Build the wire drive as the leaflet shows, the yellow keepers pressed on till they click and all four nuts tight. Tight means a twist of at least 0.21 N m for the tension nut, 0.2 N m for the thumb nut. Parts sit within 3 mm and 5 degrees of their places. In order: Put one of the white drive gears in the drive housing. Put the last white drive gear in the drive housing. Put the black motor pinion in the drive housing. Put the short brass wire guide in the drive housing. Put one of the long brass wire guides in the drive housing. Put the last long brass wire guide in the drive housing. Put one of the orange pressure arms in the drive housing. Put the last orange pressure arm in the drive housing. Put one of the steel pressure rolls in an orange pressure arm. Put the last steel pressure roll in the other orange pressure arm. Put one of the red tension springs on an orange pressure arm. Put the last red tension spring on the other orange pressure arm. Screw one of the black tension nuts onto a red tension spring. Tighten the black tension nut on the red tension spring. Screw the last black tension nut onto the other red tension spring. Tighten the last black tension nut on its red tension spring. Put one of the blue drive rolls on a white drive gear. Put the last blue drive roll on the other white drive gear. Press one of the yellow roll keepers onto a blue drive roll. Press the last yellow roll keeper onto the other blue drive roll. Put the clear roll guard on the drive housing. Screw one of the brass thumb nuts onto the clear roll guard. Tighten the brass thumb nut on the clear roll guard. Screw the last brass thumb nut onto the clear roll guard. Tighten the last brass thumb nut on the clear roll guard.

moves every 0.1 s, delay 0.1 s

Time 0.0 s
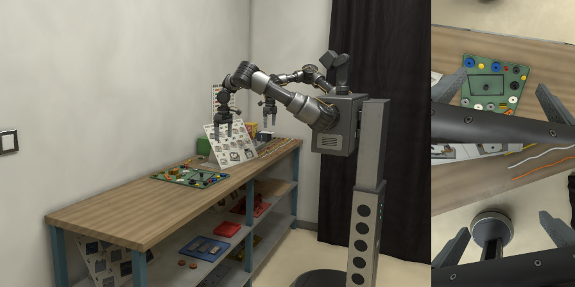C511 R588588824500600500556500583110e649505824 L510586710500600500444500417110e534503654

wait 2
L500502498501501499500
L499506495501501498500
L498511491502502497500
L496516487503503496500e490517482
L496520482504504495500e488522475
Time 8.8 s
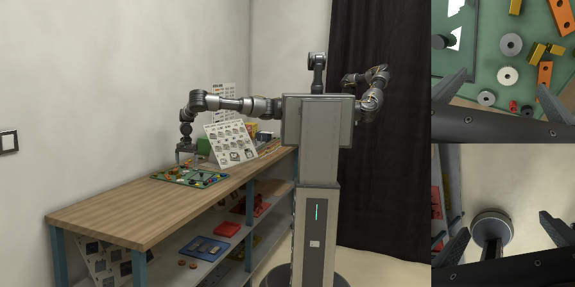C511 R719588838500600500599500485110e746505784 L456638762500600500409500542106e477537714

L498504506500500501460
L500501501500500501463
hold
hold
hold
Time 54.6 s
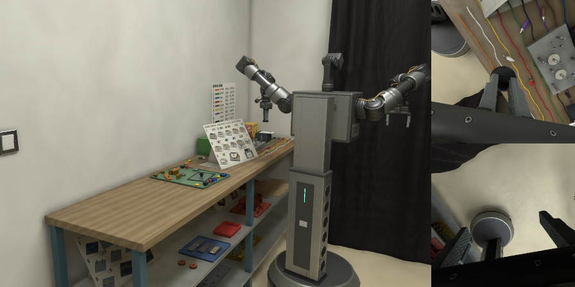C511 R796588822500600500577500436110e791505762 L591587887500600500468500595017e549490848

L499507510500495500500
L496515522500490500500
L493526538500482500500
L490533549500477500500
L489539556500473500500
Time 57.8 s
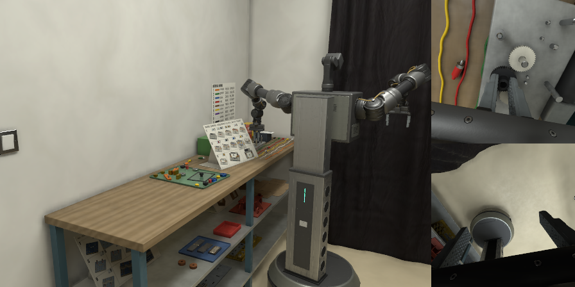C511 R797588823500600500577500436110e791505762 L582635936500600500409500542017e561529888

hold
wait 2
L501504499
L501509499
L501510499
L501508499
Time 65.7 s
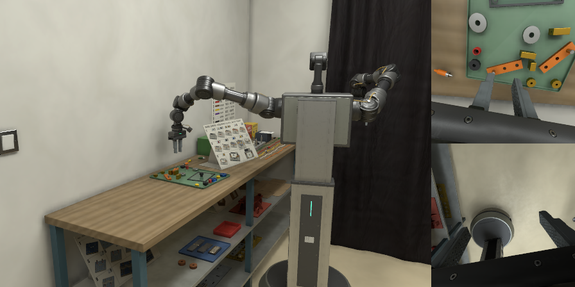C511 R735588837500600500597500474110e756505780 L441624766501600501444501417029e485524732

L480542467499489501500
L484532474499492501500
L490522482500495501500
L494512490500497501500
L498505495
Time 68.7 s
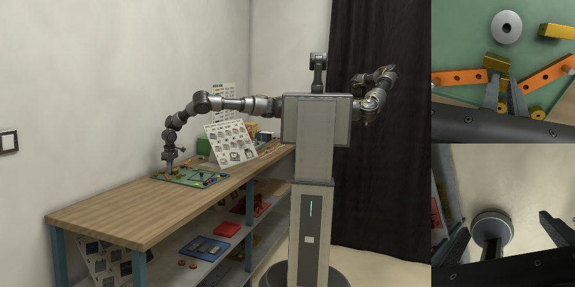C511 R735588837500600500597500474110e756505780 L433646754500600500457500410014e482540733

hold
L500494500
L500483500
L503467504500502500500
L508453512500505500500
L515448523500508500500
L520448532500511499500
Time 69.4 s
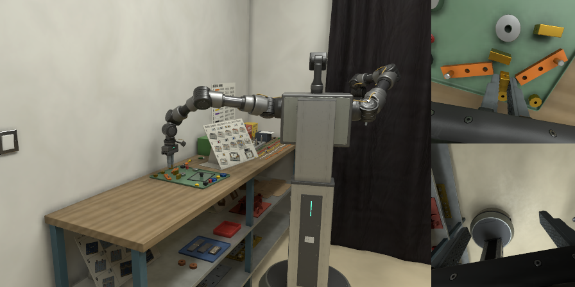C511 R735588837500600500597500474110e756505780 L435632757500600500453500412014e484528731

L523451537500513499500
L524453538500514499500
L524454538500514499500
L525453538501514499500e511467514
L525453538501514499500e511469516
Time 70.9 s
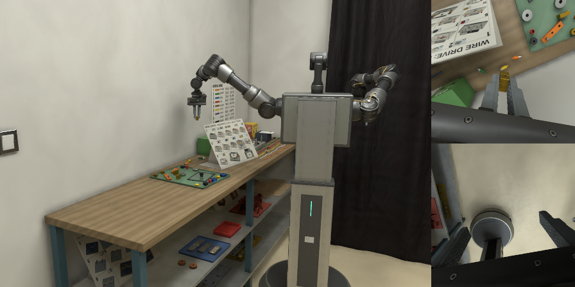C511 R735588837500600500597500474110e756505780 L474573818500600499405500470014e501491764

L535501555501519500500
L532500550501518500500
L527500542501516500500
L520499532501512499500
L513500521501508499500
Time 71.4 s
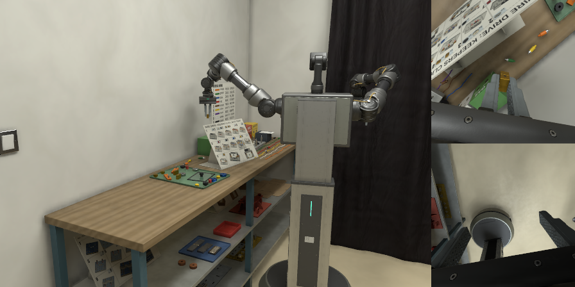C511 R736588837500600500597500474110e756505780 L490573842500600499400500500014e508490783

L507500512501504500500
hold
L501499501
hold
hold
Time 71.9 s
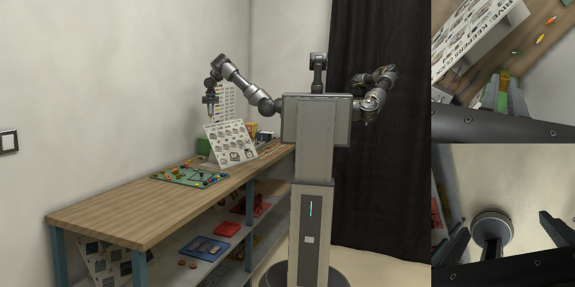C511 R735588837500600500597500474110e756505780 L493573847500600500400500505014e509490785

B501500499
B506500492
B516500478
R503501501 L503499502499501500500 B527499463
B537499455
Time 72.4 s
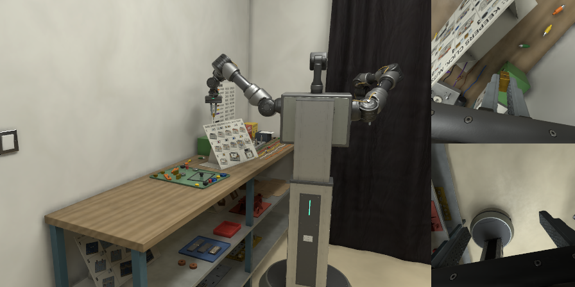C511 R745587833501600500594500467110e762505776 L503573861501600500401501513014e516490800

L505500506 B546498446
R502502502 B550498438
L501500500 B552498432
R501500498 B549498435
L501498497501500500500 B546498438
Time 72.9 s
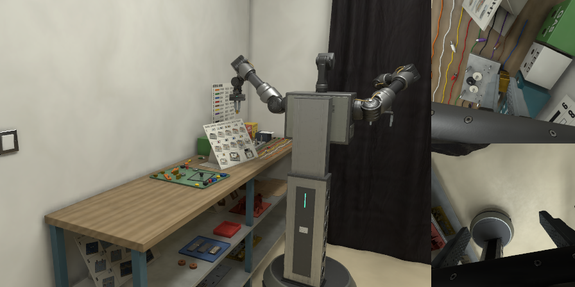C511 R780588828500600500584500446110e782505767 L552574912501600499407501536014e549489849

B538499448
B530500460
R497498499 L496499498 B518500476
hold
R495496499 L493499497
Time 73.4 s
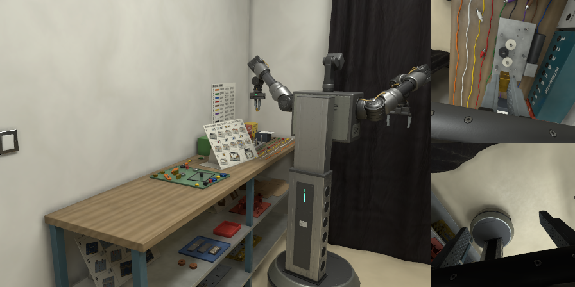C511 R798589822499600500577500436110e791505761 L581573933500600499412500547014e570489870

hold
hold
hold
hold
hold
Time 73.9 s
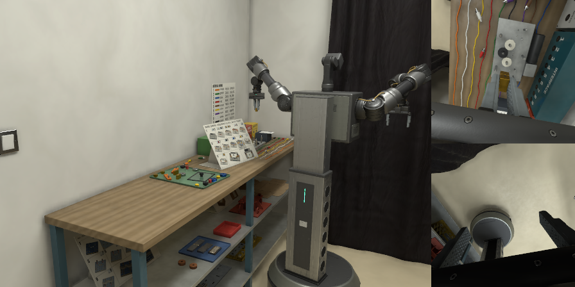C511 R797589822500600500576500436110e791505761 L581573933500600500412501547014e569490870

hold
hold
L500499499
hold
L500502501
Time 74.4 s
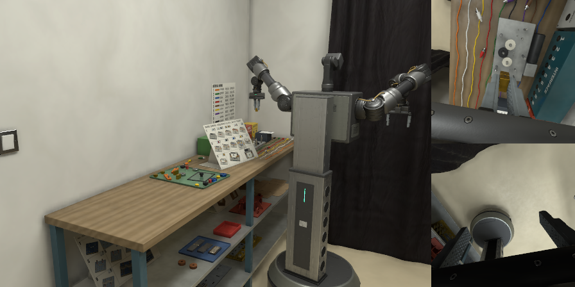C511 R797588821500600500576500435110e791505761 L581573932501600500412501547014e570490870

L498511502
L495523503500499500500
L492538506
L490549508500498500500
L490557510500498500500
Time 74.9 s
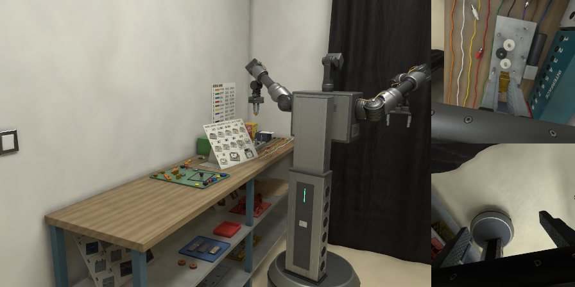C511 R797588821500600500576500436110e791505761 L578587935501600499411501546014e566498875

L490557510500497500500
L490556509
L490552508501498500500
L492544507
L494535505501498500500
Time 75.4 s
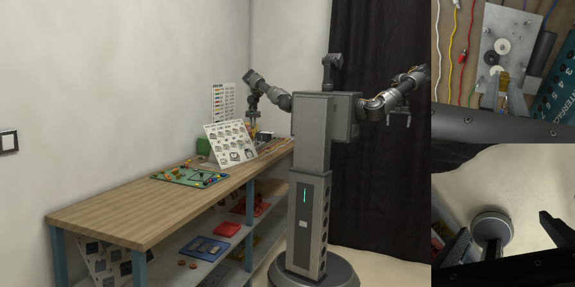C511 R797588821500600500576500436110e791505761 L573614939501600499410501543014e563515884

L496523504
L498514502
hold
hold
hold
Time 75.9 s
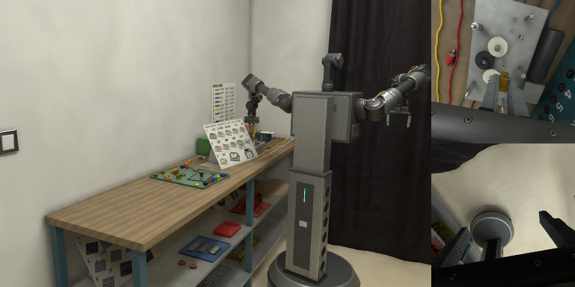C511 R797588821500600500576500436110e791505761 L572620940501600500409501542014e562520885

hold
L500500500
hold
L500508500
L499519500e503509506
L499529501
L499534501
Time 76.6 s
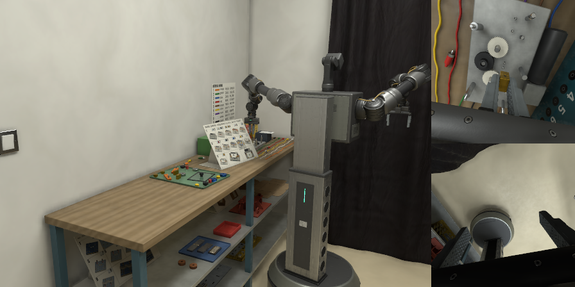C511 R797588821500600500576500436110e791505761 L572625940500600500409501542014e563523888

L500531500
L500523499
L500514499
L501510500
L500506500
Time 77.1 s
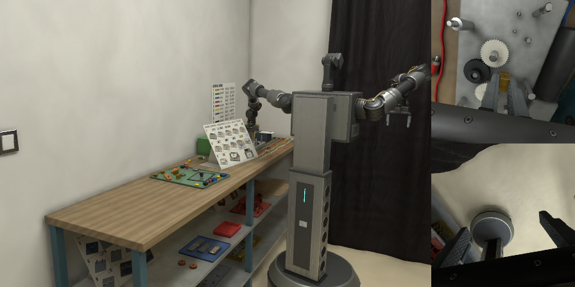C511 R797588821500600500576500436110e791505761 L572637941501600500409501542014e564530890

L500503500
hold
hold
L500500499500500500510
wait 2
L500500500
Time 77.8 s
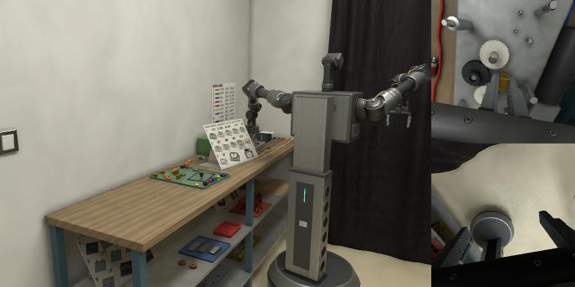C511 R797588821500600500576500436110e791505761 L572639940500600500409500542024e564530890

L500497500
L500486500
L502471499500501500504
L506455495500504500500
L514448487500510500500
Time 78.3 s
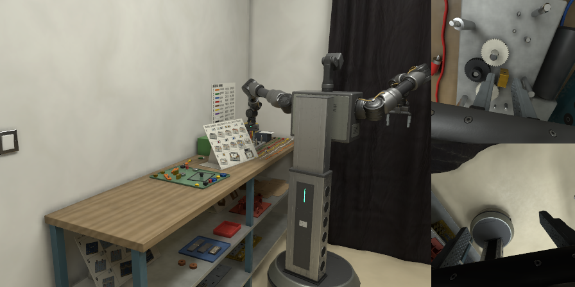C511 R797588822500600500576500436110e791505761 L572632940501600500410501543028e563524887

L528454474500521500500e498459481
L539466463500530501500e502461482
L544473458500534501500e505465484
L546475457499534500500e507468486
L547475457499535500500e510469487
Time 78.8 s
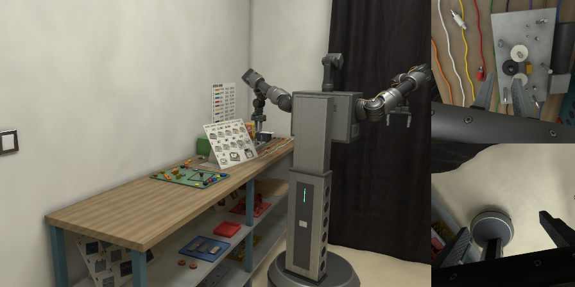C511 R797588821500600500576500435110e791505761 L588612926500600501435499576028e563506879

L546475457499535500500e513471489
L546475457499535500500e516472490
L544476460499532499500e517473491
L538480465499528499500
L531484472499523499500
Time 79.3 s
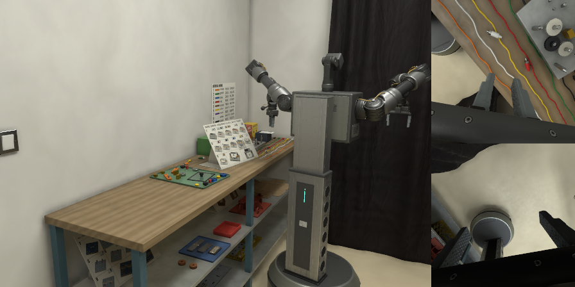C511 R797588821500600500576500436110e791505761 L610600905500600501486499599028e570492873

L521490480499516500500
L513494488499510500500
L506498495
hold
hold
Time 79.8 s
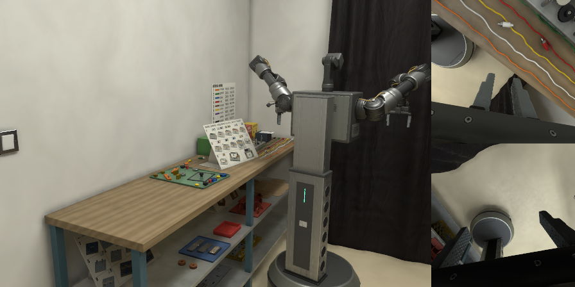C511 R797588821500600500576500436110e791505761 L617596898500600500506500600028e574489873

hold
B499500502
B493500510
L500499499 B483500525
R498499499 L498499498 B471499542
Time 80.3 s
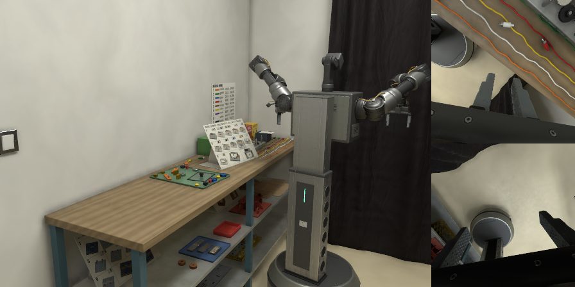C511 R796589822500600500577500436110e789505762 L615597897500600499505501600028e569489869

R495497498 L495499496 B461498559
L493499496 B454497570
R496497500 B449496577
B446495580
B447496577
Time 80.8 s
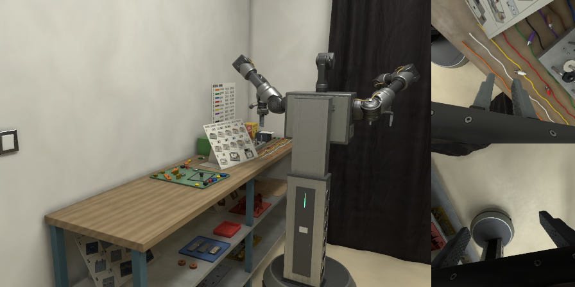C511 R764588834500600500589500455110e770505775 L572596867500600500483501599028e532489826

B450496572
B456497562
B463497552
R502502501 B473498537
R503502501 L503500503 B484498521
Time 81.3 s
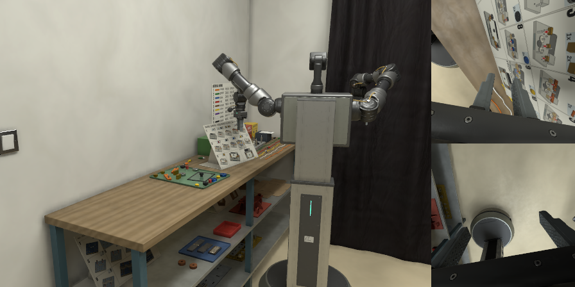C511 R731588837500600500597500476110e752505782 L536596826500600500461500592028e508489781

hold
R505502502 L504500504
hold
L500500501500501500500
hold
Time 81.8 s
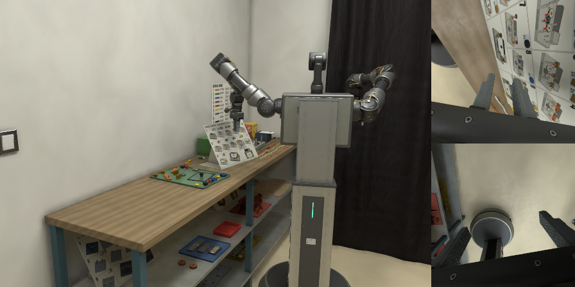C511 R730589837500600500598500478110e752505781 L535596823500600499459500591028e507489779

L498500498
R499500500
hold
hold
hold
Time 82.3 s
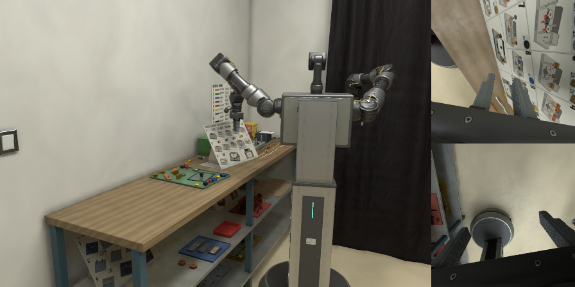C511 R729588837500600500598500478110e752505781 L534596822500600500460500592028e507489779

hold
L494501489500498500500 B500500500
L488502478500496500500
L480504462500493500500
L473506451500490500500
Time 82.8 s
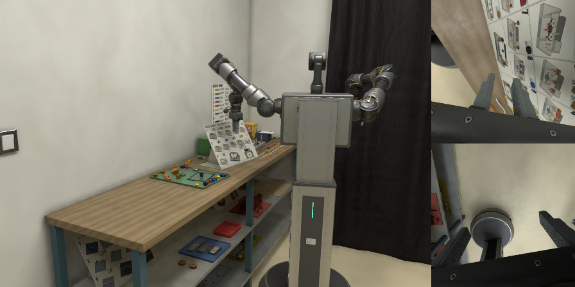C511 R729588837500600500598500478110e752505781 L531597817500600500457500590028e502490772

L468509445500489500500e478508444
L465511444500488500500e484506441
L463511447500488500500e491504441
L462511448499489501500
L461514449499489501500
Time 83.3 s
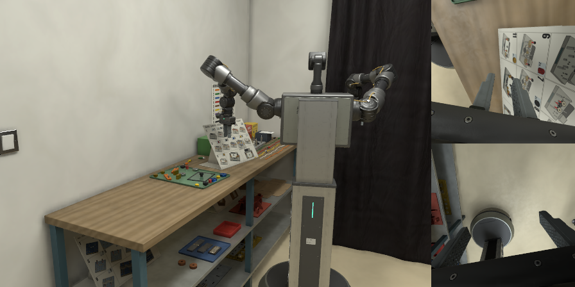C511 R729588837500600500598500478110e752505781 L515602791501600501440500580028e495494743

L459518451499489501500
L458522453500489500500
L457525455500489500500
L457527457500489501500
L456527459499489501500
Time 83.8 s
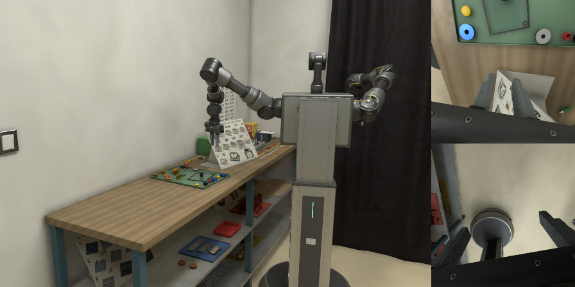C511 R729588837500600500598500478110e752505781 L495612768501600501426500568028e494500721

L455527461499489501500
L454527463499489501500
L452527463499490501500
L451527464500490501500
L451527467500490501500
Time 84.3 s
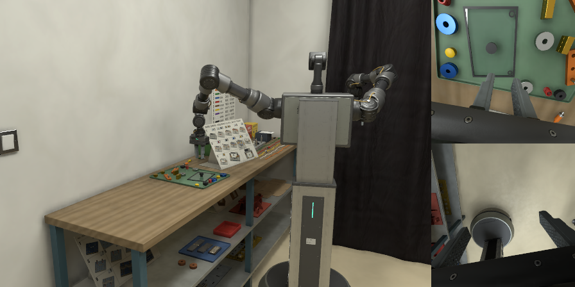C511 R729588837500600500598500478110e752505781 L472626749501600500415501553028e491510713

L452526469500489501500
L457523474500491500500
L464518479500492500500
L474513486500495501500
L484508491499497501500
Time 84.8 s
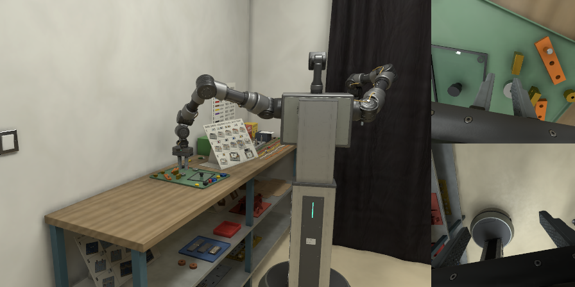C511 R729588837500600500598500478110e752505781 L451638736501600500408501539028e487521713

L493503496
hold
hold
L500500500
hold
L499505500500499500500
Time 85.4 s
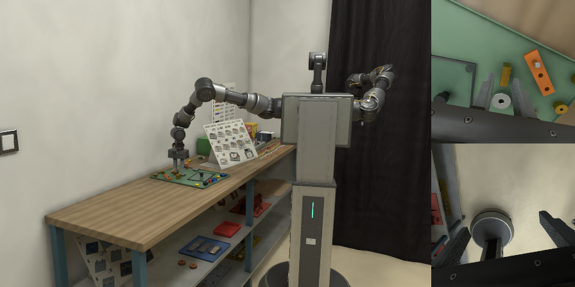C511 R729588837500600500598500478110e752505781 L448639734500600500407500538028e486522714

L497513500501497500500
L497518501
L498517501500498500500
L499511500
L500505500
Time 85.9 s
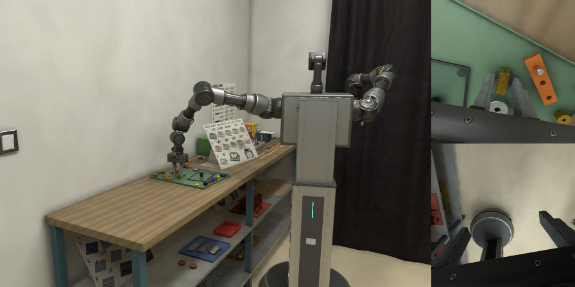C511 R729588837500600500598500478110e752505781 L447646734501600500406501535028e484528715

hold
hold
hold
L500500499500500500472
hold
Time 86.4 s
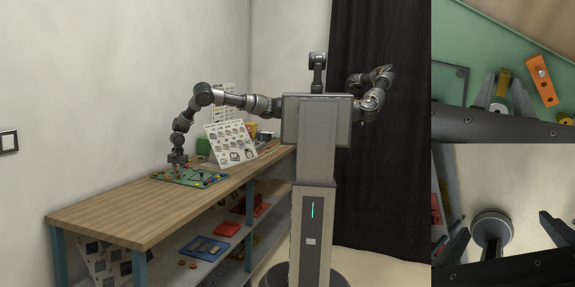C511 R729588837500600500598500478110e752505781 L447646734500600500406500535026e484528715

hold
hold
L500498500
L500489500
L501476501
L502459506500498500500
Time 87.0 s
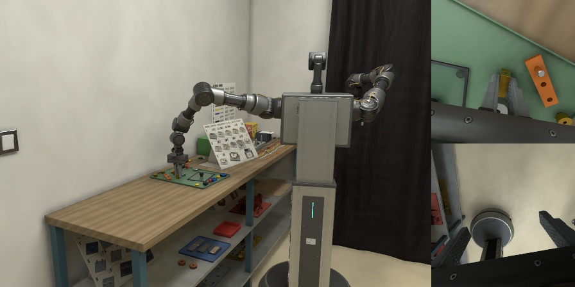C511 R729588837500600500598500478110e752505781 L447644734500600500406500535014e485525714

L504447512500495500500
L506441519500492500500
L508442525500490500500
L508444528500489500500
L508444528501488499500
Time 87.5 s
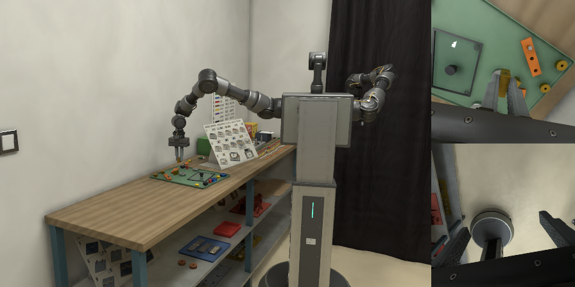C511 R729588837500600500598500478110e752505781 L450618742499600500403500524014e492506715

L508443528501488499500
L508443528500488499500
L508444528500488500500
L508445528500489500500
L507452524500490500500
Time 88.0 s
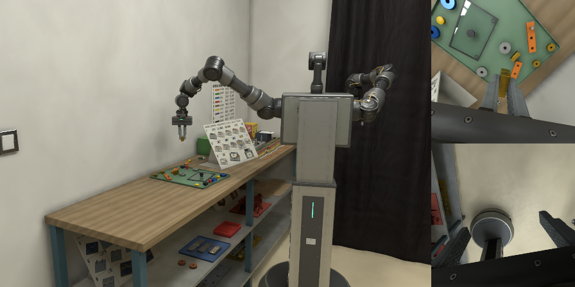C511 R729588837500600500598500478110e752505781 L453590756499600500400500503014e500491721

L506460520500492499500
L504472514501494499500
L502482509
L501492503500498500500
hold
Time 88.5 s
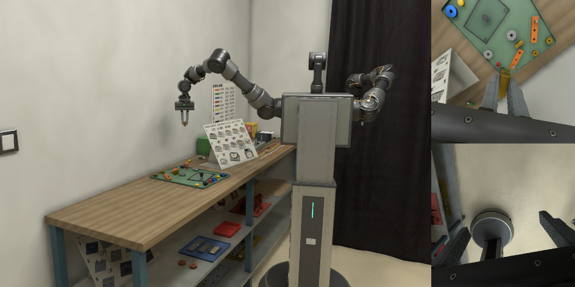C511 R729588837500600500598500478110e752505781 L456574764500600500400500493014e504485725

L500500500
hold
hold
B502500497
B509500487
B519500473
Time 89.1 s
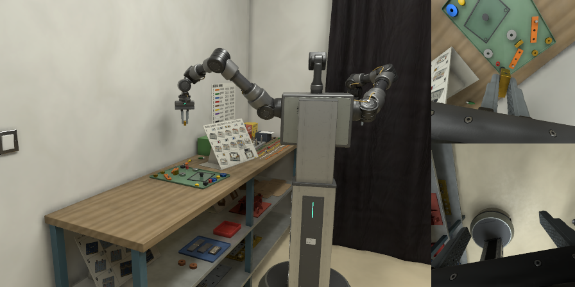C511 R730588837500600500597500478110e753505781 L456574765500600500400500493014e505486728

R503502502 L502499504 B529499460
L504499506 B538498448
L504499506 B545498438
R503502501 L503498503 B550497432
B553497426
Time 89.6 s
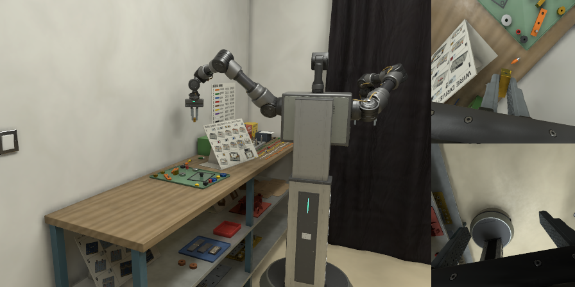C511 R756588835500600500592500461110e770505774 L474574813500600500401500511014e516486772

B554496423
L502499500 B553496425
B551497428
B546497437
L498499497 B540498444
